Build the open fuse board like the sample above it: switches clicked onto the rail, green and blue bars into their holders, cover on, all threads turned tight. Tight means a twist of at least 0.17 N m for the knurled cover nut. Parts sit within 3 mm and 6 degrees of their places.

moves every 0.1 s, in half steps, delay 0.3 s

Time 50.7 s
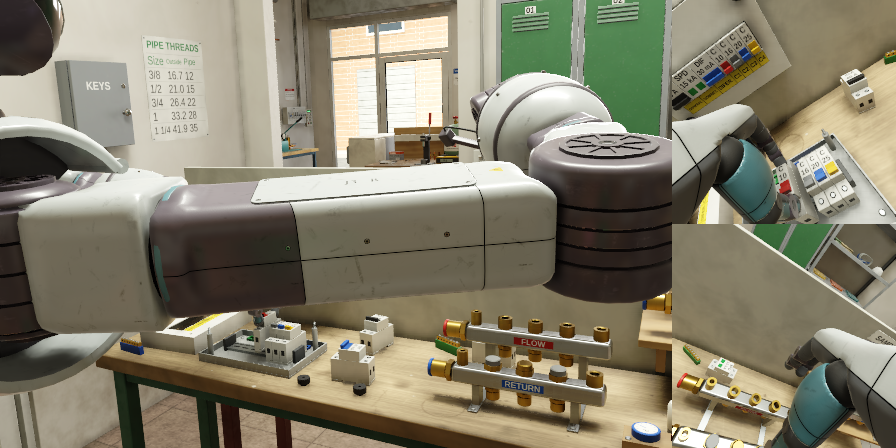C511 R577563504500600501563499578119t521486652i530630654m506630655e554527370 L455615572500600499453499412023t521473653i522414655m509445578e330531560

L506520498
L502518498
L500516498
L500518500
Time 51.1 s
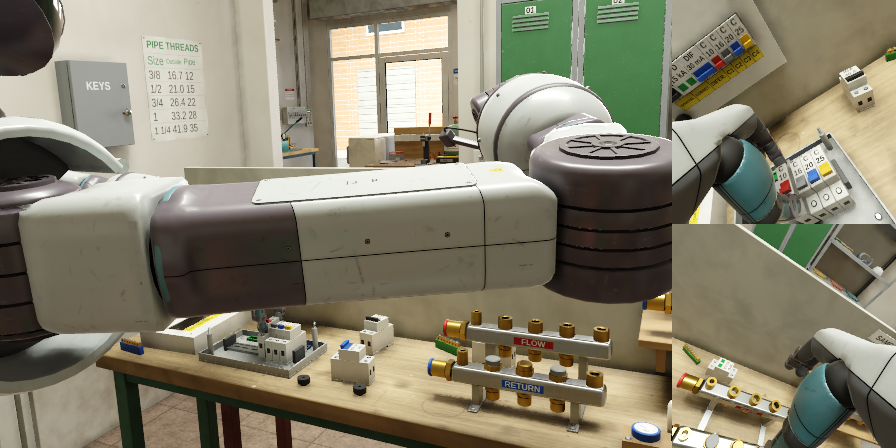C511 R577563504500600501563499578119t521486652i530630654m506630655e554527370 L457619571500600499455499411023t521473653i522414655m509445578e333533560

L500524500
L498532500e506508500
L498536502
L498534502
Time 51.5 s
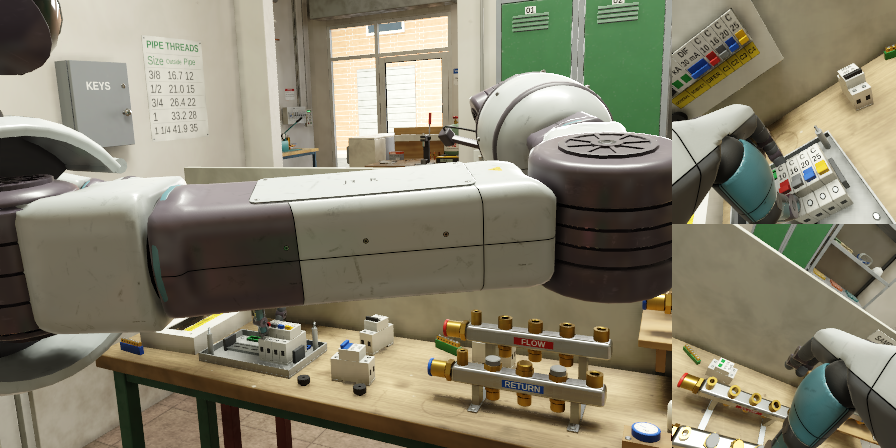C511 R577563504501600501563499578119t521486652i530630654m506630655e554527370 L458620571501600499455500411023t521473653i522414654m509445578e334534561

hold
L498518502
L498506502
L498496500
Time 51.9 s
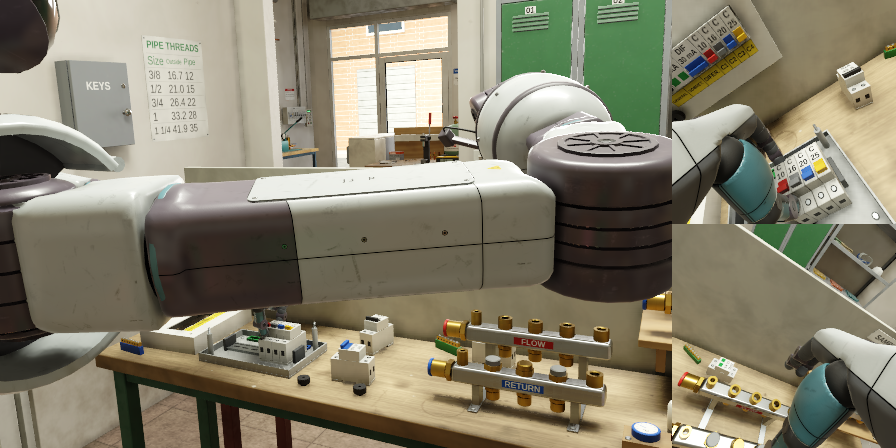C511 R577563503500600501563499578119t521486652i530630654m506630655e554527370 L458621571501600499455500411023t521473653i522414654m509445578e334534560

L498488500
L498488500
hold
hold
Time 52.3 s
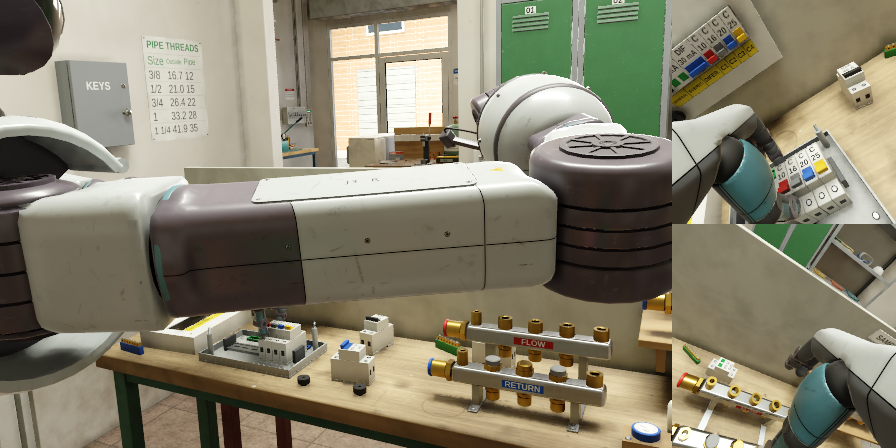C511 R577564504500600500563499578119t521486652i530630654m506630655e554527370 L458621571500600499455499411024t521473653i522414654m509445578e334534561

hold
L498494500t501482496i502518496
L498500500t500494499i501506499
Lt500501500i500499500
hold
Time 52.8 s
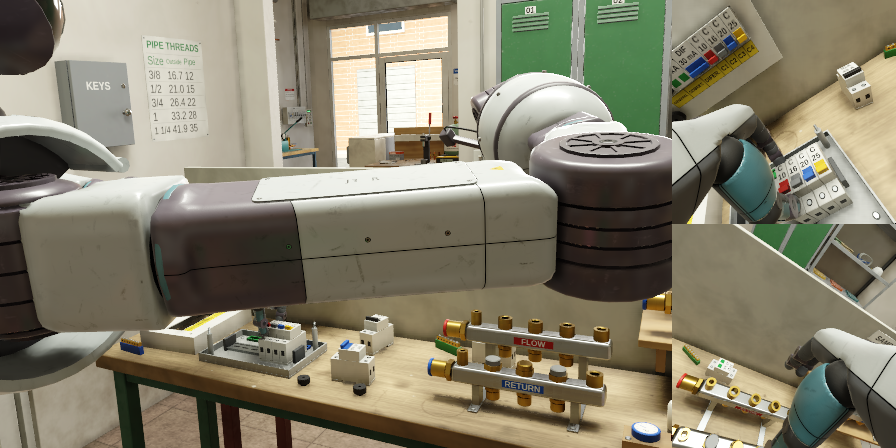C511 R577563504500600501563499578119t521486652i530630654m506630655e554527370 L458621571500600499455499411024t521473653i522414655m509445578e333534560

Lt500501500
Lt500501500i500500499
Lt500503500i500498500
Lt500506500i499493500m500501504
Lt500508500i499489500m500500507
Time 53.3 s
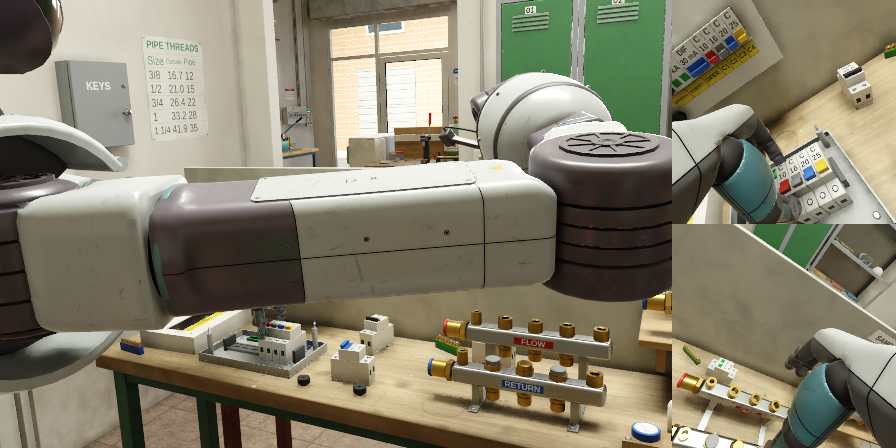C511 R577563504500600501563499578119t521486652i530630654m506630655e554527370 L457621571500600499455499411027t521475654i522412655m509445578e333534560

Lt500509500i499489500m500500507
Lt500508500i500490500m500500508
Lm500500507
Li500497500m499501506
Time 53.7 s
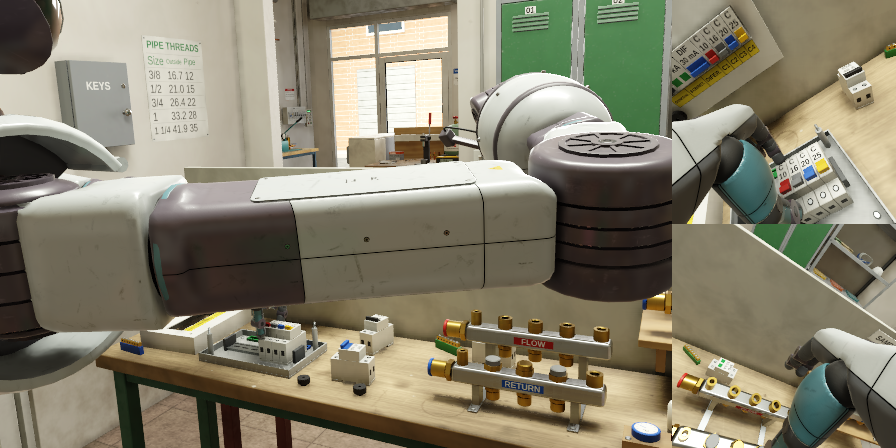C511 R577563504500600501563499578119t521486652i530630654m506630655e554527370 L457621571500600499455499411037t521482654i521403655m509445584e333534560

hold
L500494500
L500476500m500500501e498484500
L504462498500502500500e498476500
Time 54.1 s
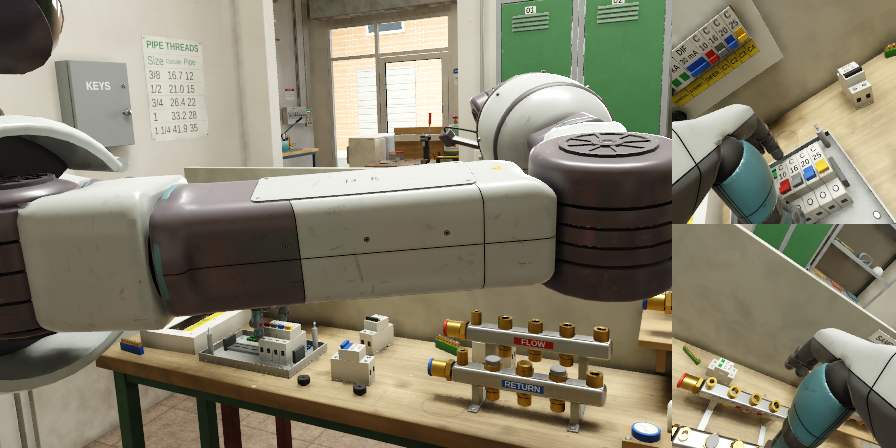C511 R577563504500600501563499578119t521486652i530630654m506630655e554527370 L457621571500600499455499411047t521488654i521396655m508446592e333534560

L516460488500514500500
L527468479500526500500
L533482475500534500500
L537490475500536500500
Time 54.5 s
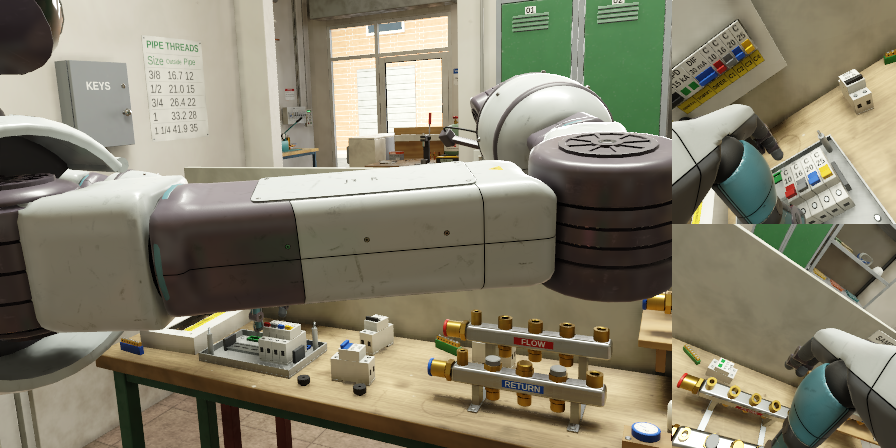C511 R577563504500600501563499578119t521486652i530630654m506630655e554527370 L458615571501600499453500412047t521489654i521396655m508446593e333532560

L539496473500536500500e514492502
L539498473500536498500e516490501
L537498473500536498500
L535502471500538500500
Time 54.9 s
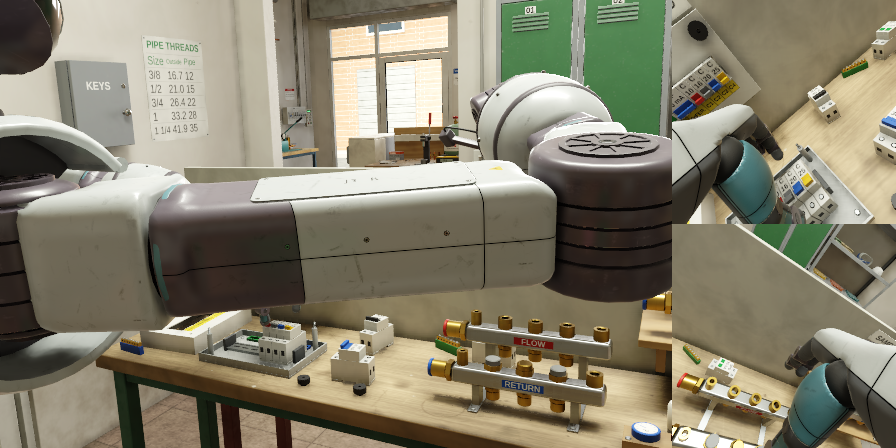C511 R577563504500600501563499578119t521486652i530630654m506630655e554527370 L465612565500600499433499426047t521489654i521396655m508446593e335530561

L537500473500538500500
L539502473498536500500
L539504473498536498500e528492503
L537504473498536498500
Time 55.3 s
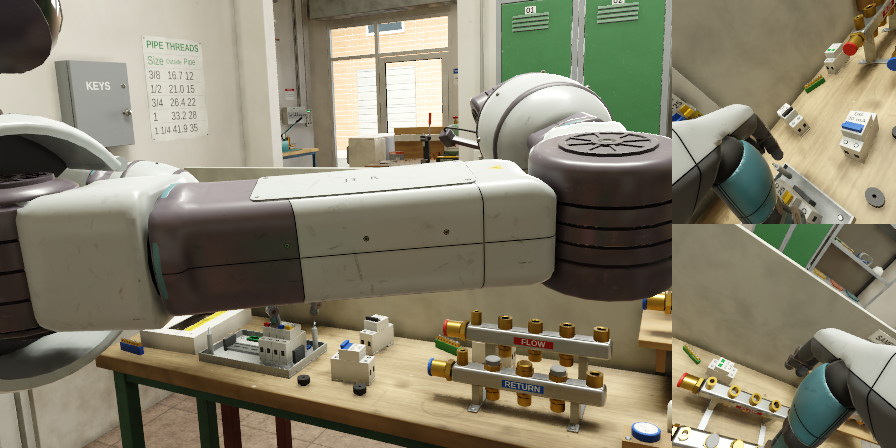C511 R577563504500600500563499578119t521486652i530630654m506630655e554527370 L472611560500600500417500444047t521489654i521396655m508446593e339528561

L537502473500536500500
L537500473500536500500
L537504471500538498500
L537506471498538498500e540498499
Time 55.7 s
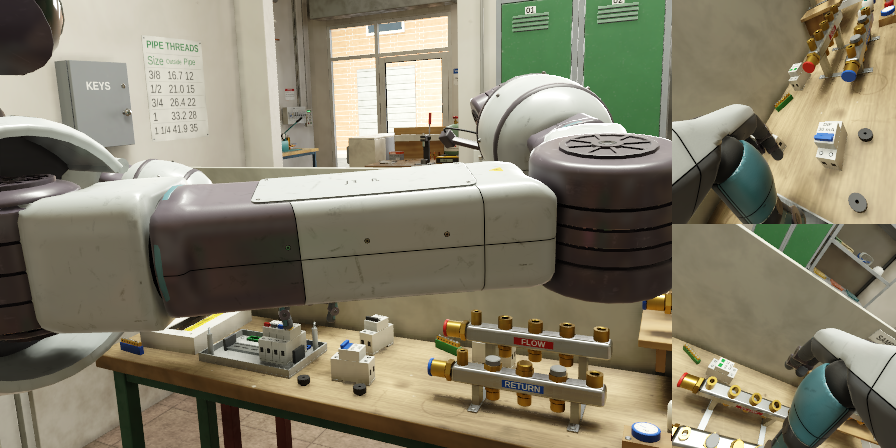C511 R577563504500600500563499578119t521486652i530630654m506630655e554527370 L481612554500600499404500471047t521489654i521396655m508446593e345527562

L537504473498536500500
L539502473500536500500
L537508471500538500500
L535506473500536500500
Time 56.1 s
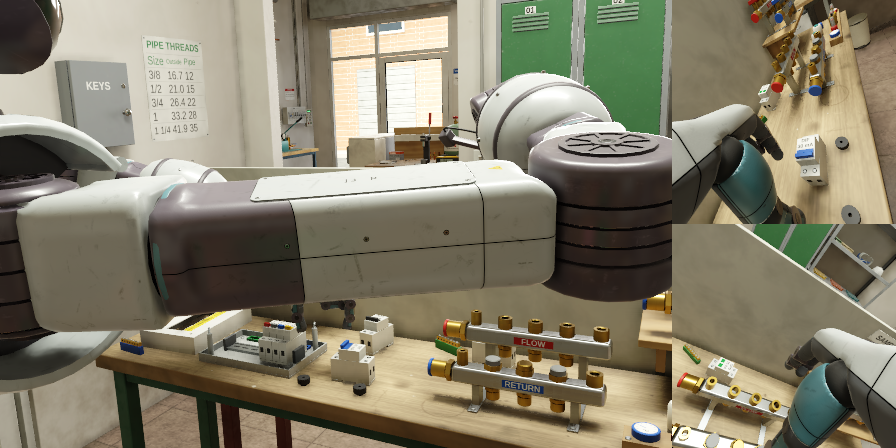C511 R577563504501600501563499578119t521486652i530630654m506630655e554527370 L489612547500600499400500498047t521489654i521396655m508446593e353526562

L533502475498534500500
L529504479498528500500e538522497
L521504483500522498500e530514497
L514502490500514500500
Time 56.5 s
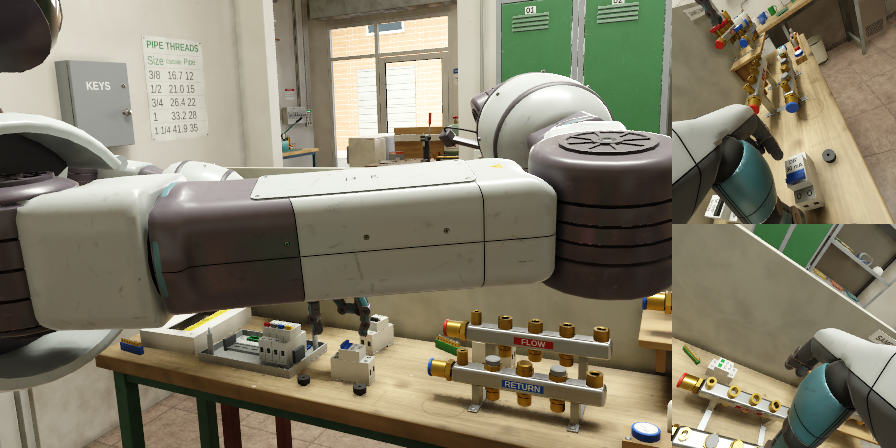C511 R577563504500600501563499578119t521486652i530630654m506630655e554527370 L497613542500600500403500524047t521489654i521396655m508446593e362529561

L506500496500506500500
L502500498
hold
hold
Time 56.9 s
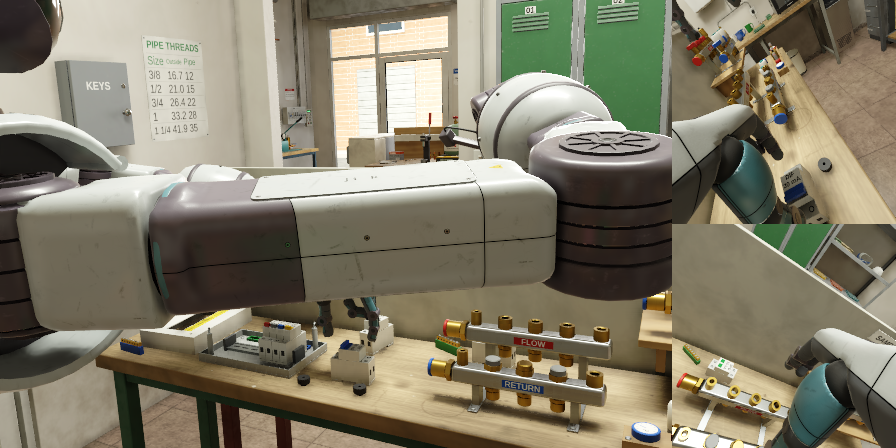C511 R577563504500600501563499578119t521486652i530630654m506630655e554527370 L501614539500600499407500537047t521489654i521396655m508446593e368533561

L500512502t500498500i500502500
L500522502t500496500i500505500
L500530500t500496500
L502528502500502500500t500496500i500505500
L502528502t500496500i500505500
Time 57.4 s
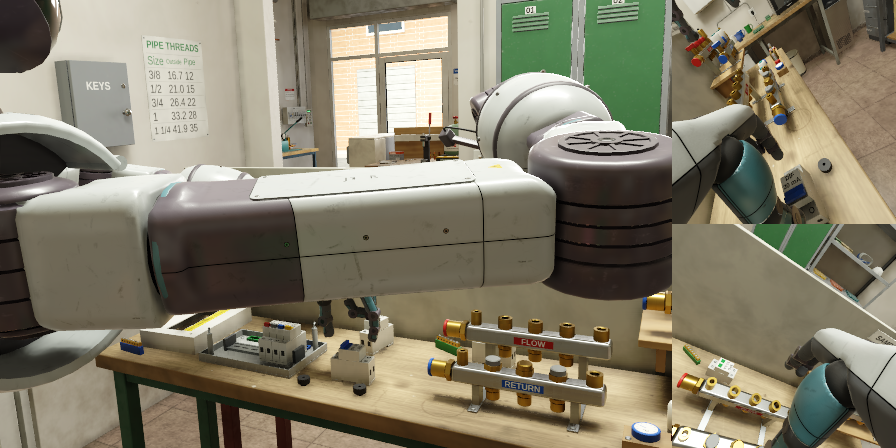C511 R577563504500600501563499578119t521486652i530630654m506630655e554527370 L501615538500600499407500538047t521488654i521396655m508446593e369534560

L502522500t500496500i500505500
L500512498t500496500i500505500
Lt500496500i500505500
Lt500496500i500505500
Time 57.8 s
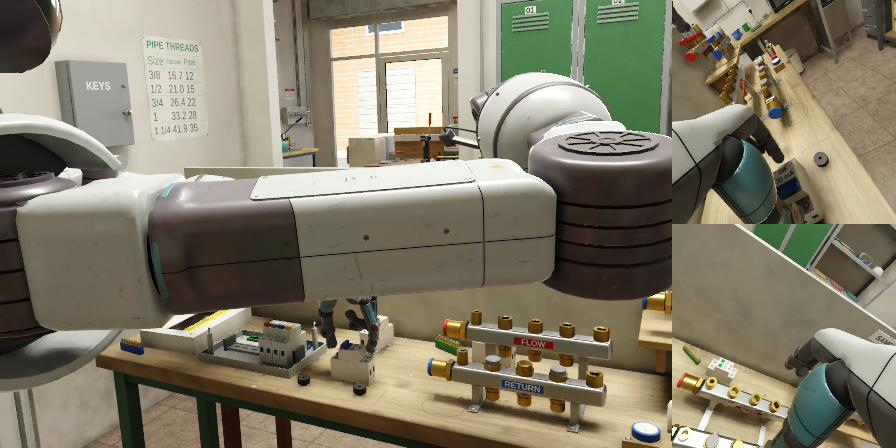C511 R577563504500600501563499578119t521486652i530630654m506630655e554527370 L502621539500600499408500539039t521484654i521402655m508446593e370538560

L500500500t500496500i501505500
Lt500496500i501506500
Lt500495500i501506500
Lt500495500i499500500
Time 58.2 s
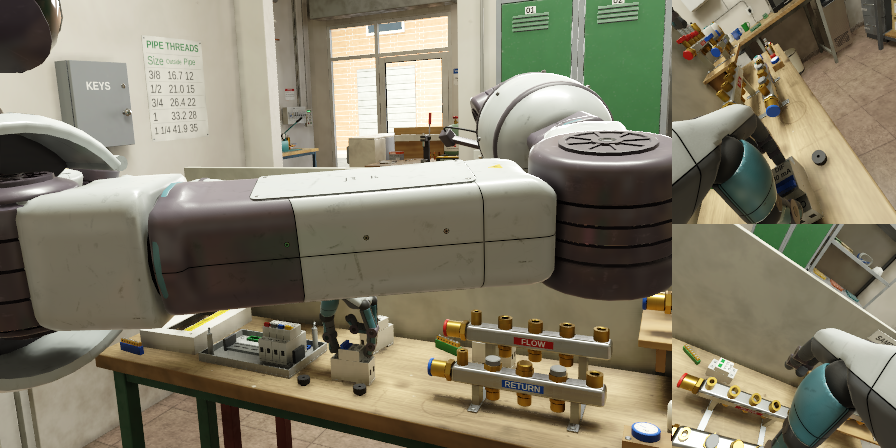C511 R577563504500600501563499578119t521486652i530630654m506630655e554527370 L502622539500600499408500539032t521479654i522408655m508446593e370539560

Lt500499500i500501500
Lt501491498i501510498m500500498
Lt501483496i503520495m500501496
Lt502477494i504525493
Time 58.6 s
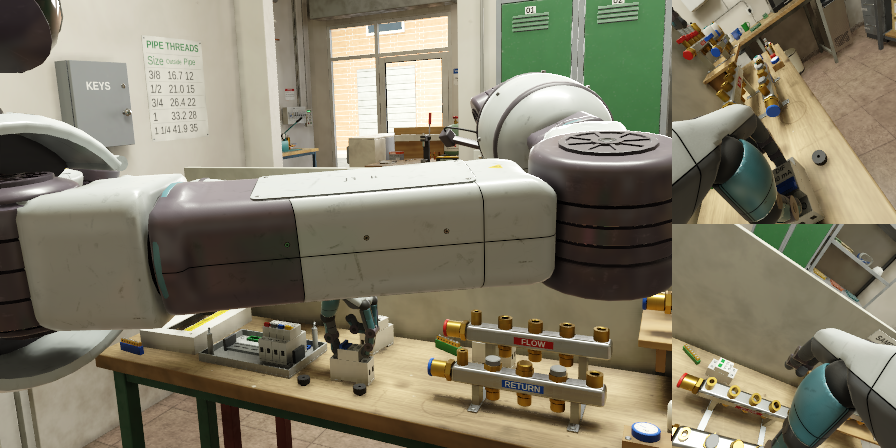C511 R577563504500600501563499578119t521486652i530630654m506630655e554527370 L502622539500600499408500539026t521475654i522412655m508446593e370539560

Lm500500496
Lt502476495m500500496
Lm500500496
Lm500500496
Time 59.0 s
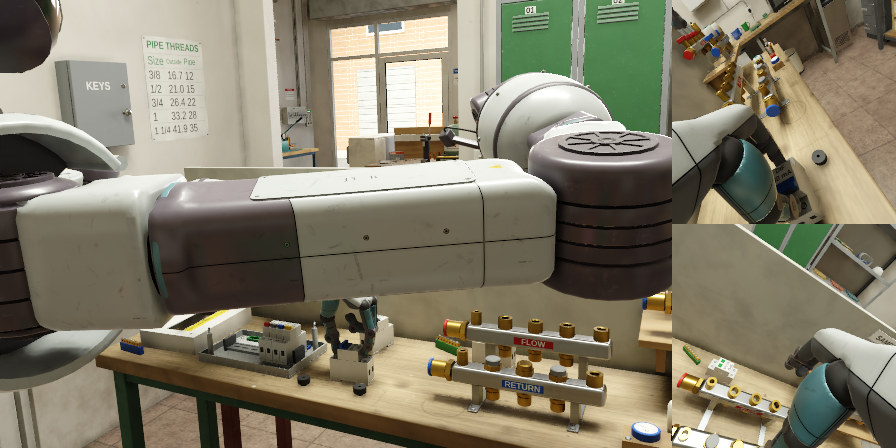C511 R577563504500600501563499578119t521486652i530630654m506630655e554527370 L502623539500600499408500539023t521474653i523414654m508446590e370539560

hold
Lm500500496
hold
Lm500499497
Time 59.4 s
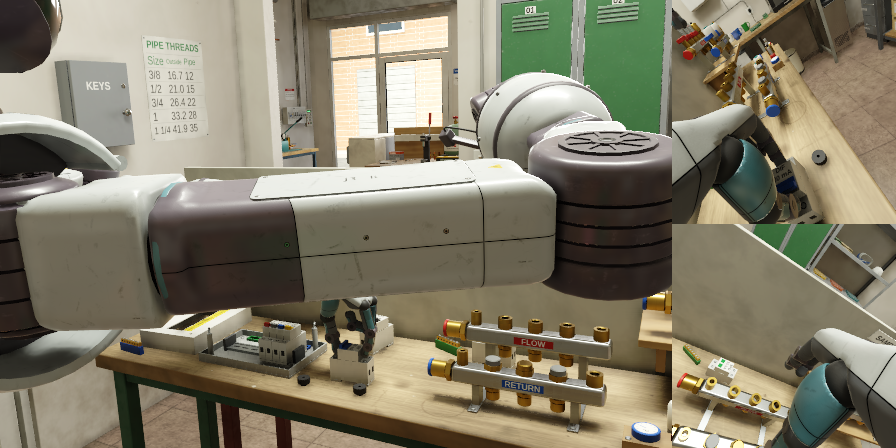C511 R577563504500600501563499578119t521486652i530630654m506630655e554527370 L502623539500600499408500539022t521473653i523414655m508446585e370539560

hold
hold
L500486500m500499498
L498466502500498500500e494474502
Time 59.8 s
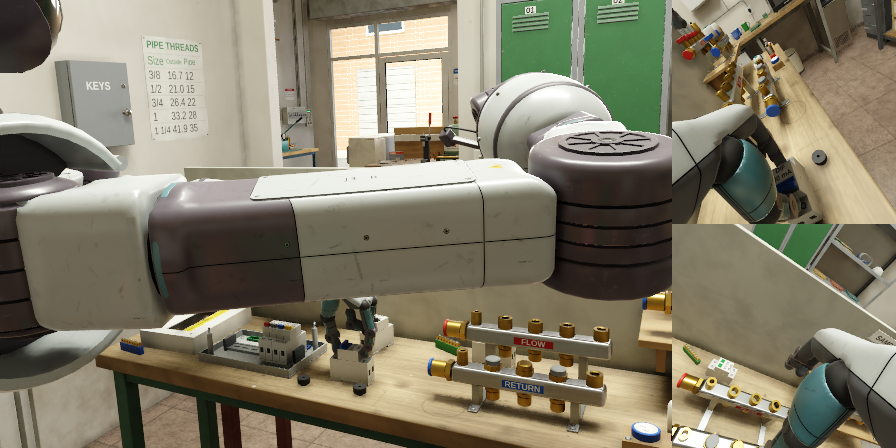C511 R577563504500600501563499578119t521486652i530630654m506630655e554527370 L502623539500600499408500539023t521473653i523414655m508446581e370539560

L488444508500490500500e480456505
L473432519500478500500e460444505
L459436527500468500500
L453446531500464500500
L451462532500462500500
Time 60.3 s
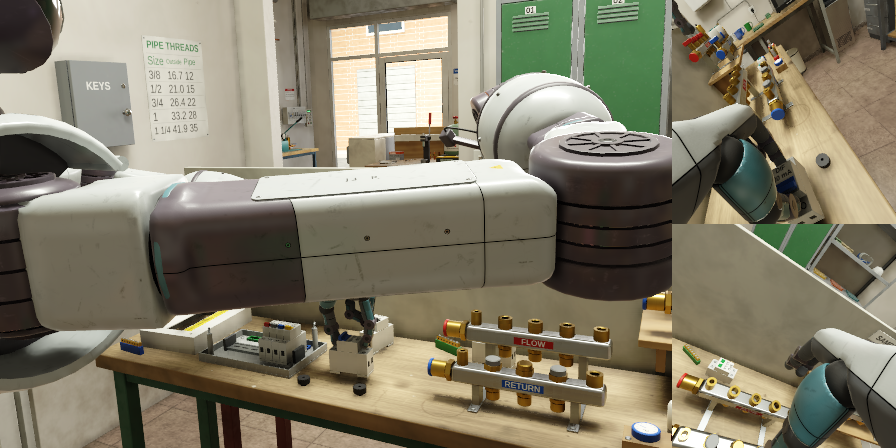C511 R577563504500600501563499578119t521486652i530630654m506630655e554527370 L501618539500600499407500538023t521473653i523414655m508445579e368534561

L453466533500462500500
L453470533500460500500e446464498
L453472531500460502500e450466496
L453476531500462502500e452478496
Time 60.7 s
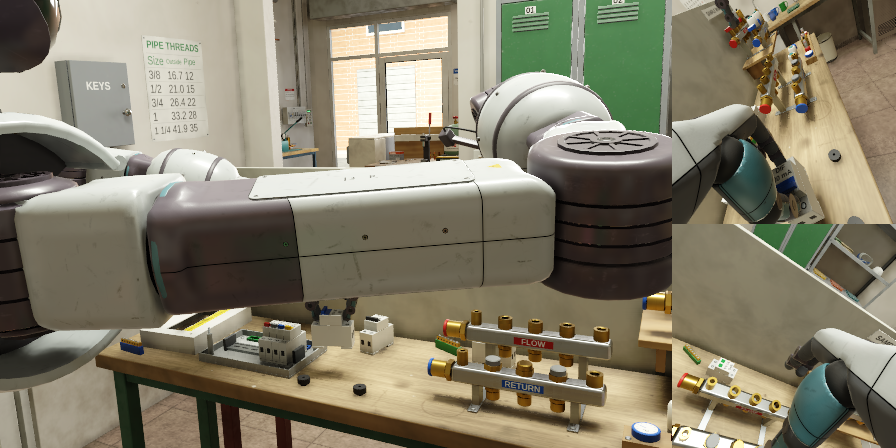C511 R577563504500600501563499578119t521486652i530630654m506630655e554527370 L492605546500600499401500511023t521473653i523414655m508445578e356523561

L453474533500462500500e452482494
L451484532500462500500
L453480533500462500500
L453486533500460502500
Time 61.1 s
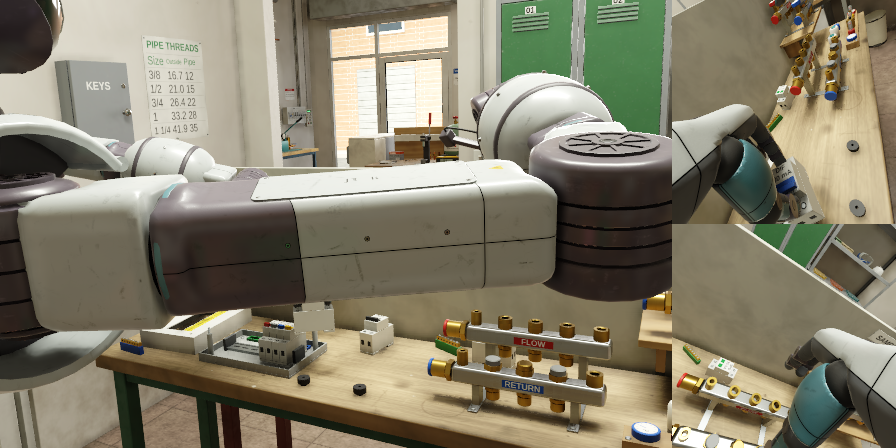C511 R577563504500600501563499578119t521486652i530630654m506630655e554527370 L483600552500600499401500486023t521473653i523414655m508445578e345517561

L453486531500460502500
L453488531502462500500e466492493
L453490531502462500500
L453494531500462502500
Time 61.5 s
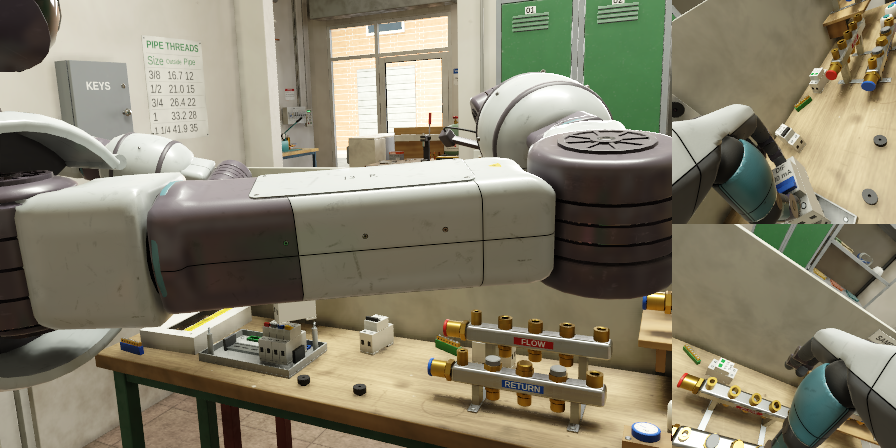C511 R577563504500600501563499578119t521486652i530630654m506630655e554527370 L471596560501600498410500456023t521473653i523414655m508445578e335516560

L453496531500462502500
L453502531500462502500
L453510531500462500500e484504497
L459526527500466500500e488508498
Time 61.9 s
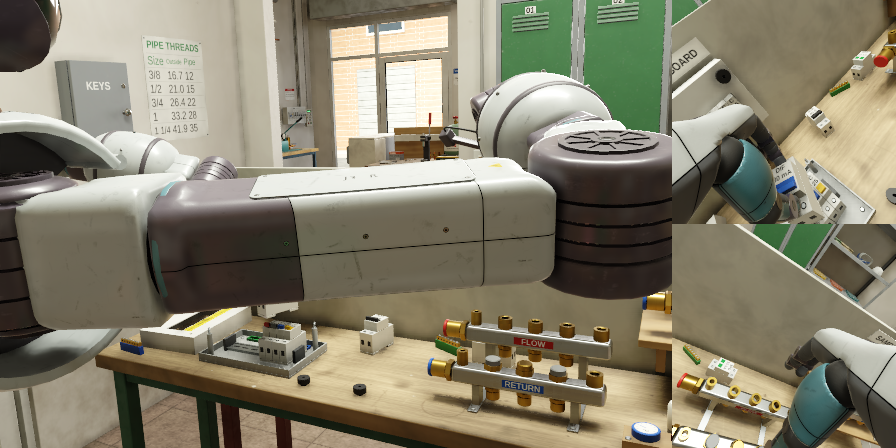C511 R577563504500600501563499578119t521486652i530630654m506630655e554527370 L461594567501600499427500432023t521473653i523414655m508445578e328516558

L471546521500476502500e498518502
L484560512500486502500e506522504
L492574504e512528506
L500564502e512526506
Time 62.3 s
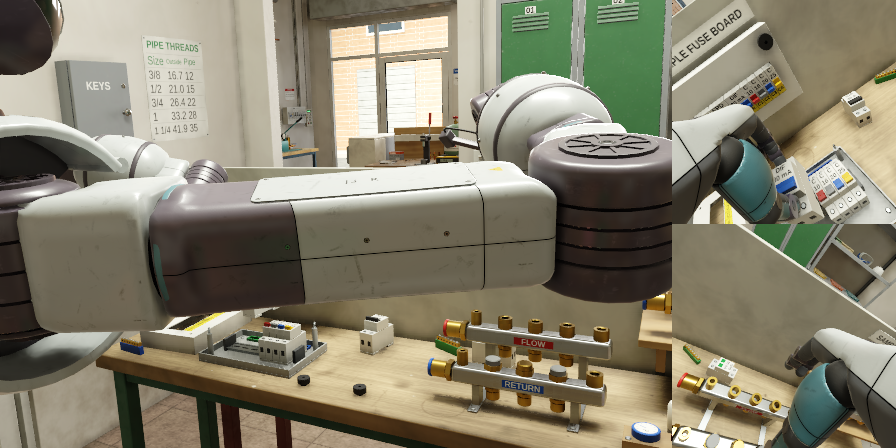C511 R577564504500600500563500578119t521486652i530630654m506630655e554528370 L452597573501600499448500415023t521473653i523414655m508445578e323518558

L502550500502500500500e510522504
L500532498t503477495e506514502
hold
L498504498
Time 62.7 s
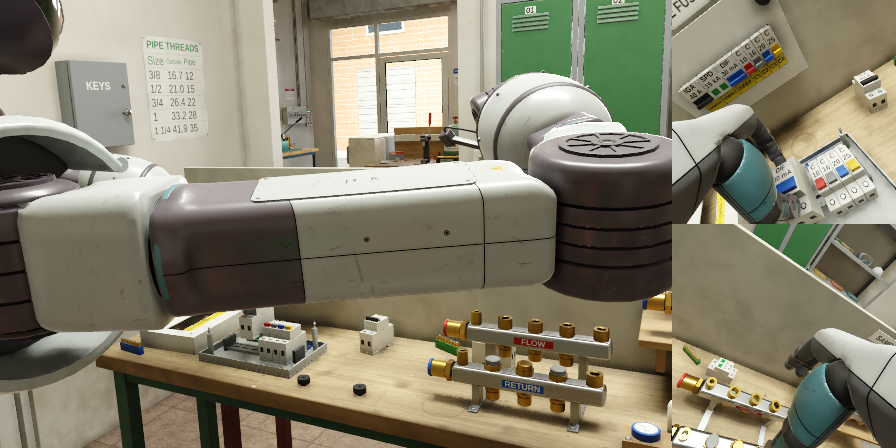C511 R577563504500600501563499578119t521486652i530630654m506630655e554527370 L449609575501600499453499412023t521473653i523414655m508445578e325523558

hold
hold
L504506500500498500500
L512514498
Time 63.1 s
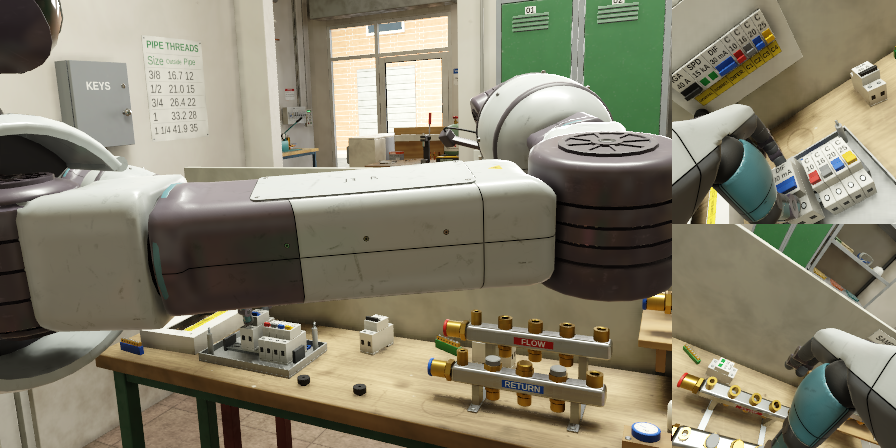C511 R577563504500600500563499578119t521486652i530630654m506630655e554527370 L449615575501600499453500412024t521473653i523414654m508445578e325525559

L514520496500498500500
L510520498
L504518498500498500500
L500516498
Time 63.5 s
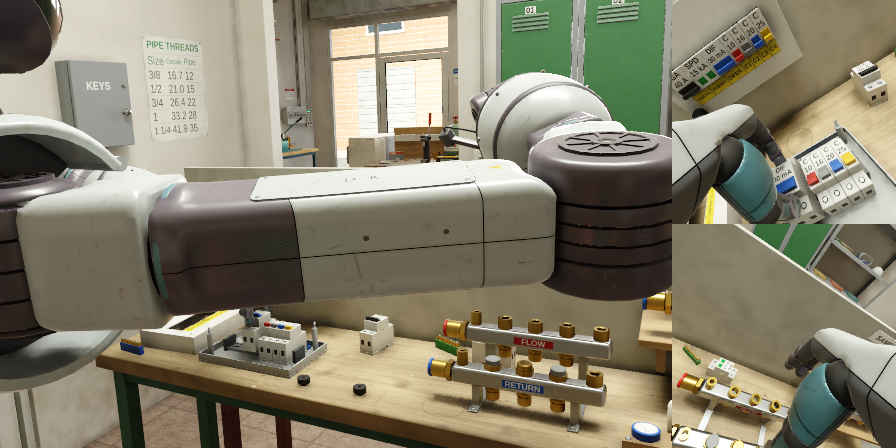C511 R577563504500600501563499578119t521486652i530630654m506630655e554527370 L450616575501600499454500411024t521473653i523414654m508445578e327526559

L500516498
L500520500
L500526500e508506502
L498532500
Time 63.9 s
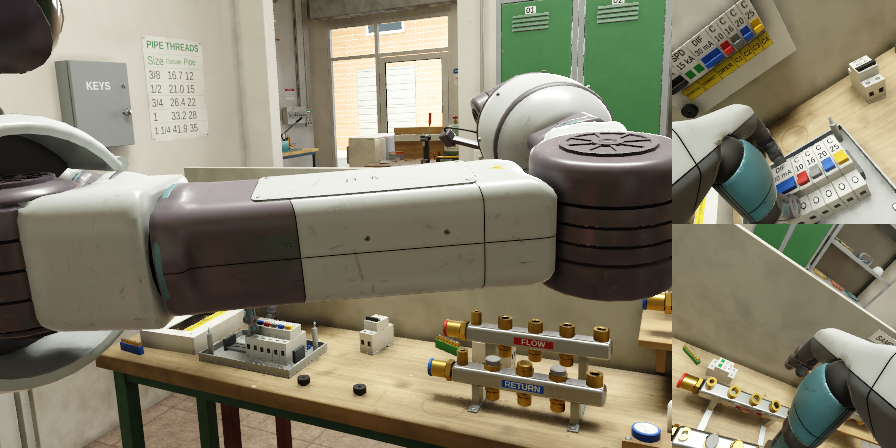C511 R577563504500600501563499578119t521486652i530630654m506630655e554527370 L452620574501600499455500411023t521473653i523414654m508445578e329528560

L498534502
hold
L498524500
L498512500
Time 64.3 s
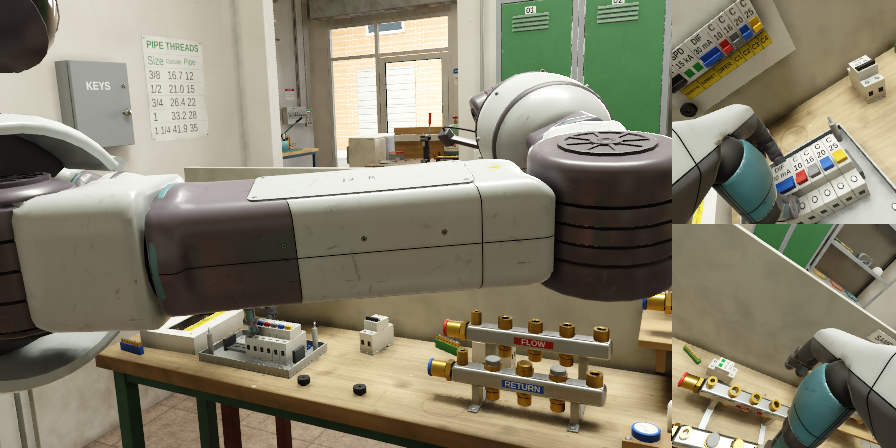C511 R577563504501600501563499578119t521486652i530630654m506630655e554527370 L452621574501600500455500411023t521473653i523414654m508445578e330528560

L498500500
L500492500
L500488500
Lt502475494
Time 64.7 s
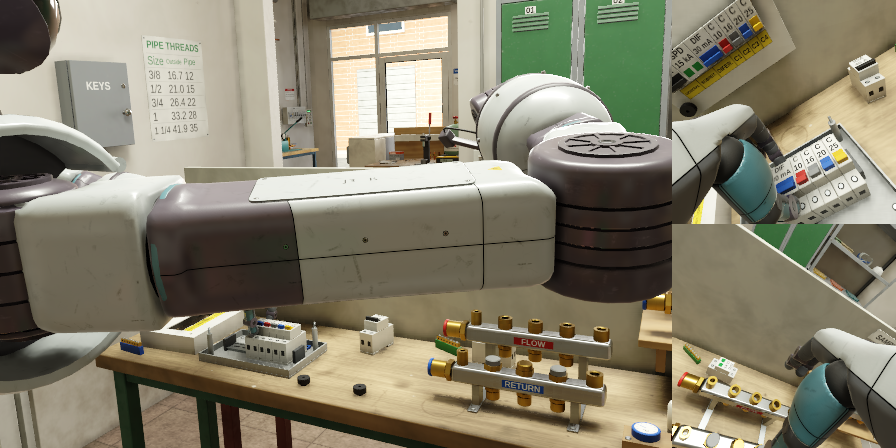C511 R577564504500600501563499578119t521486652i530630654m506630655e554527370 L452621574501600499455500411024t521474653i523415654m508445578e330528560

hold
L500490498
Lt502477494i503521494
L500494498t501489498i501510498
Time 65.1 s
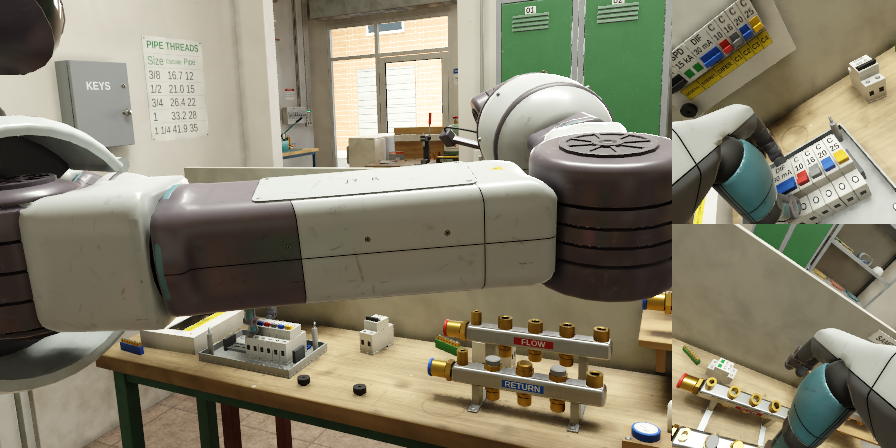C511 R577563504500600501563499578119t521486652i530630654m506630655e554527370 L452621574501600499455500411024t521474653i523415654m508445578e329528560

L500498498t500501500i500501500
Li500499500
L500500500
Lt501500500i500499500
Lt500501500i500499500
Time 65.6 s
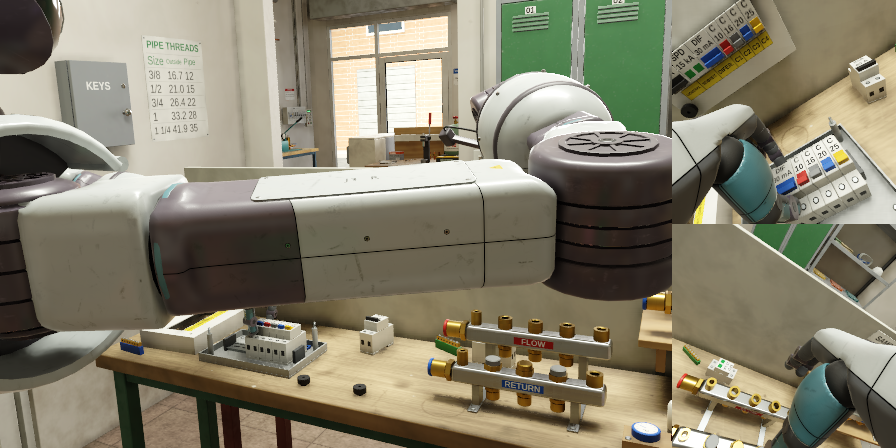C511 R577563504501600501563499578119t521486652i530630654m506630655e554527370 L452620574501600500455500411026t521476654i523414655m508445578e329528560

Lt500505500i499495500m500500502
Lt500508500i499491500m500501507
Lt500509500i499488500m500500507
Lt500509500i499488500m500500507
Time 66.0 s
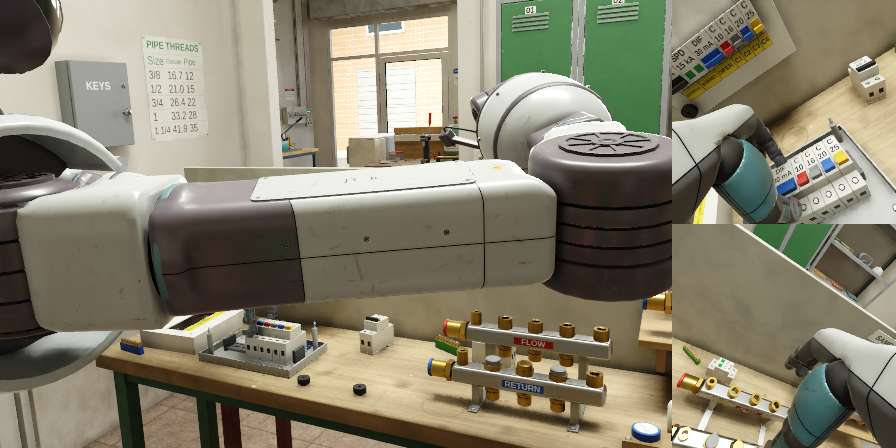C511 R577563504500600501563499578119t521486652i530630654m506630655e554527370 L452620574501600499455500411028t521477654i523412655m508445578e329528560

Lt500505500m500500507
Lm500501506
Lm500500505
Ri499500500m500497500
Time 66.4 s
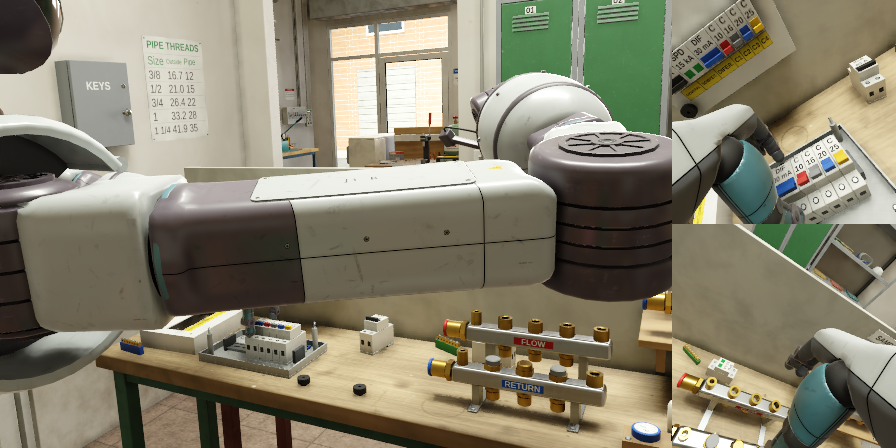C511 R577563504500600501563499578119t521486652i530630654m506630655e554527370 L452620574501600499455500411045t521487654i522399655m508445587e329528560

Ri497500500m500476497 Lm500500501
Ri494500500m501442479
Ri493500499m502432450
Rm502452445
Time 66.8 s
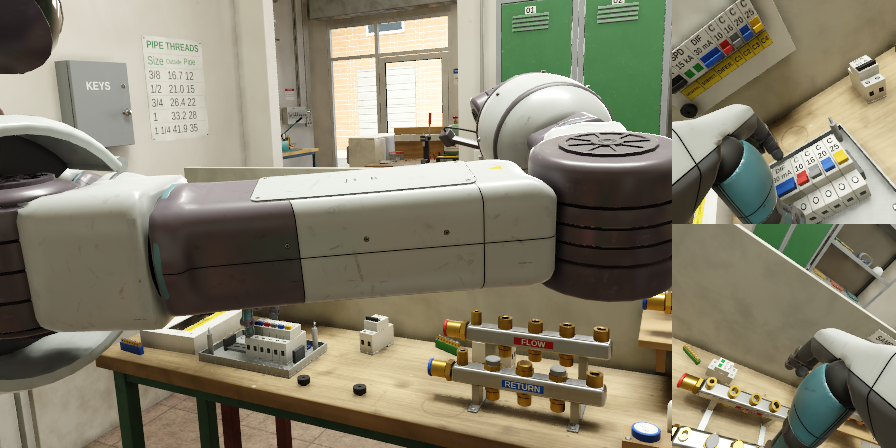C511 R577563504500600501563499578119t521486652i529630654m506628654e554527370 L452621574501600499455500411047t521489654i521396655m508445593e329528560

Rm502481461
hold
Rm500499495
Ri499499500m500500498
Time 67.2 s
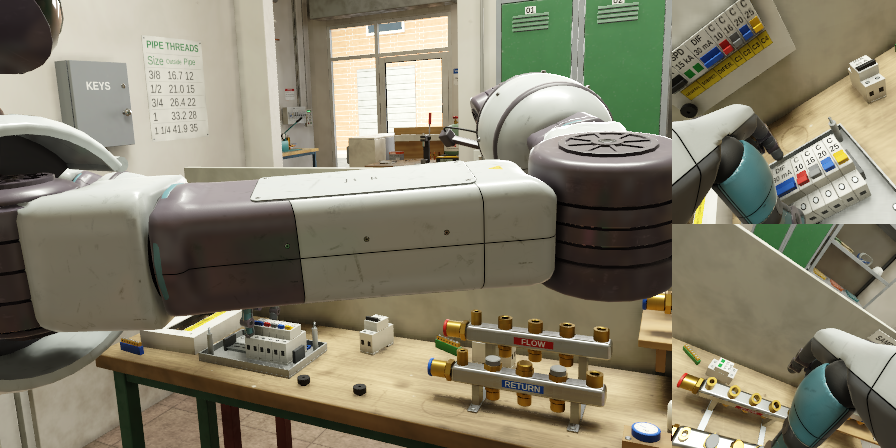C511 R577563504500600501563499578086t521486652i523627654m507558609e554527370 L452621574501600499455500411047t521489654i521396655m508446593e329528560

R500500506500504502500t500504501i499496500 L500486498e500486500
R500500514500512502500t500507501i500493500 L498468500
R499510524502520502500t500510501i500493499e501496526 L482456509500502500500
R497522532504528504500t500510501i500493499e499498532 L459454519500504500500
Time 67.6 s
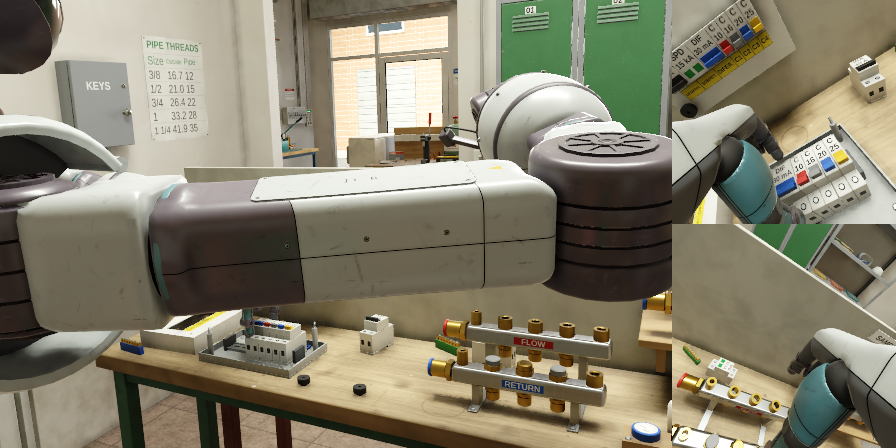C511 R577563504500600501563499577082t521486652i522623655m508554593e554527370 L452620574501600499455500411047t521489654i521396655m508446593e329528560

R495534536506534504500t500511500i500493499 L433464530500508502500
R495536540506536504500t500511500i500492500 L417472539500510500500
R497546540506536504500t500511500i500495500 L407488541498510500500
R499544542506536504500t500504500i500495500 L409486543500510500500e401504461
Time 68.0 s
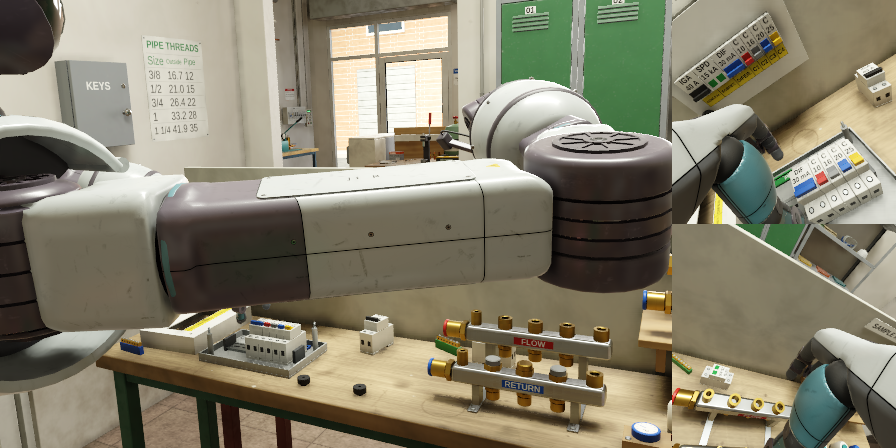C511 R577566510497600503575500566065t522498653i521613655m508554593e554527375 L446611577501600500453500412047t521489654i521396655m508446593e324524558

R499544540508538502500t500504500 L409488541500510500500e411502459
R499546538508538502500t500499500i500499500 L409492541500508500500e415508457
R497548538508536502500t500511500i501489500m500500498 L407494541500508500500e421514454
R495544540508536500500t500501500i500499500m500501500 L407492543500510500500e424516452
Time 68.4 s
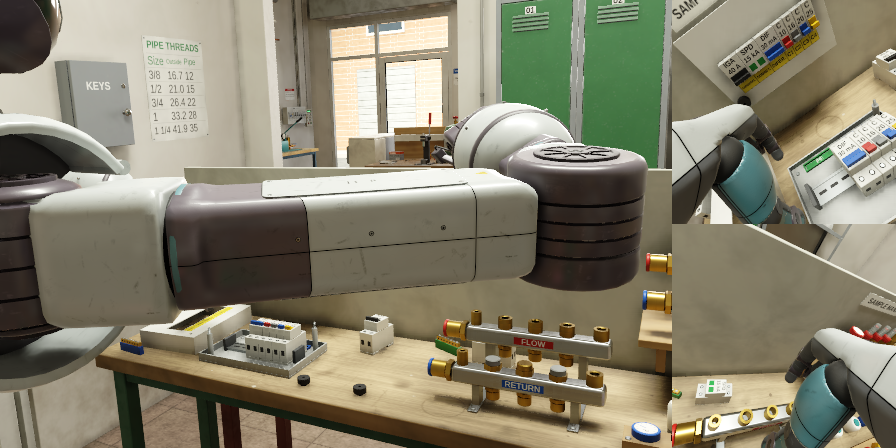C511 R576575519495599509590500543051t522509653i522606655m508554593e553530385 L427608586500600500446500416047t521489654i521396655m508446593e303524551

R495548540506536500500t500501500i500502500m500500501 L413496541500510500500e431512454
R495550542506538500500i499505500m500500501 L423498534500508500500
R497550540508538500500e484522565 L441498528500506502500
R497550540508536500500e480520563 L457498521500504502500
